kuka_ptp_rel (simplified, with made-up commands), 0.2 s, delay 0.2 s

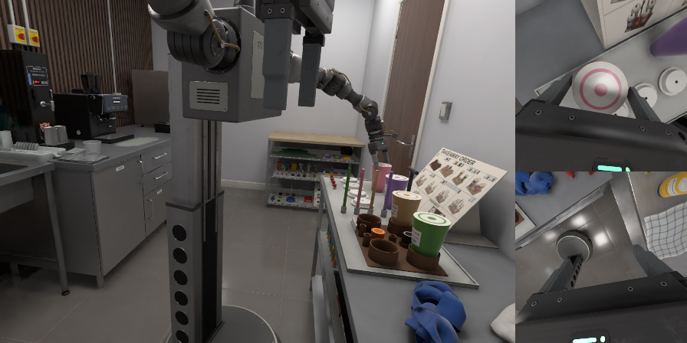R joints -9 125 11 117 -73 30 128, 372 -512 461, 0 0 -100, 0 -100 0, 110. L joints 82 69 -121 58 -34 26 -112, 510 675 145, 34 -16 -93, -43 -90 0, 100. Torso joints 902. Base. Camera 462 -822 463, -37 89 -27, 92 39 5

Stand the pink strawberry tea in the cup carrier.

R: PTP_REL {A1 -0.20, A2 0.12, A3 0.14, A4 -0.04, A5 0.08, A6 0.04, A7 0.10}
L: PTP_REL {A1 -0.33, A2 -0.29, A3 0.03, A4 -0.57, A5 0.28, A6 0.36, A7 0.04}
L: GRIP(81.6)
